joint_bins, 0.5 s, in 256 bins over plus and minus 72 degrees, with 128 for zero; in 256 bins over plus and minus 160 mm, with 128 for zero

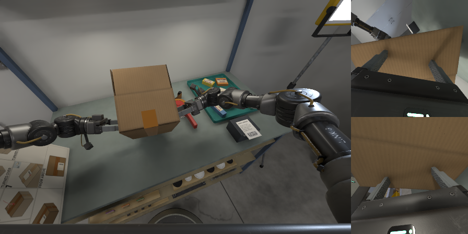R joints 77 22 -108 67 0 64 -74, 549 3 1045, -39 91 -15, 74 21 -64, 110. L joints 73 66 -109 104 7 40 -78, 483 227 1045, 15 -98 -15, 74 21 -63, 110. Torso joints 817. Base. Head 0 49. Camera 128 0 1509, 65 0 -76, 0 -100 0

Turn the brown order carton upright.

132 125 111 123 139 128 98 255 129 127 123 136 125 107 90 254 128 128 128 128 128 128
